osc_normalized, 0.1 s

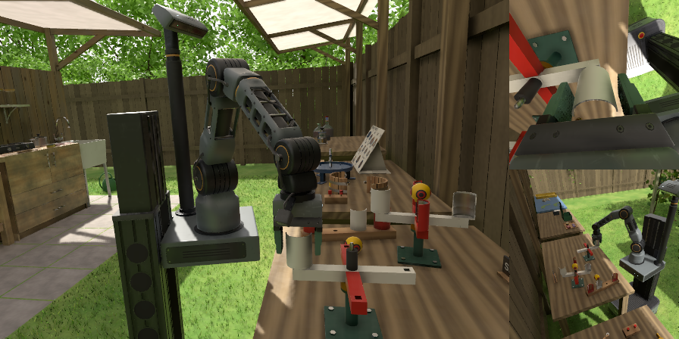R 243 -388 174, -1 0 -100, -97 24 1, 66. Base. Camera 124 -1038 468, 6 98 -19, 100 -7 -5

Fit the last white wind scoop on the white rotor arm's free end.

[0.000, -0.001, 0.092, 0.000, 0.000, 0.000, -0.41, 0.000, 0.000, 0.000]
